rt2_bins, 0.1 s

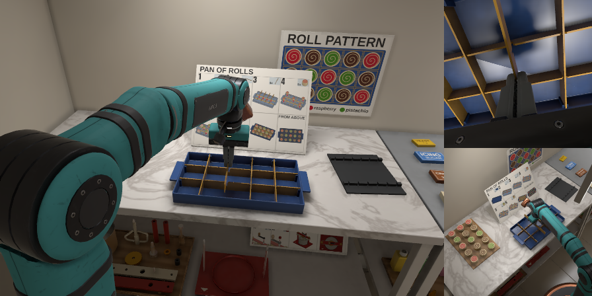R 621 -187 81, 5 0 -100, 4 100 0, 2. Base. Camera -149 -205 599, 85 4 -52, 6 -100 2

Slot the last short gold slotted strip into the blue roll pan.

0 128 128 126 128 128 128 246 128 128 128
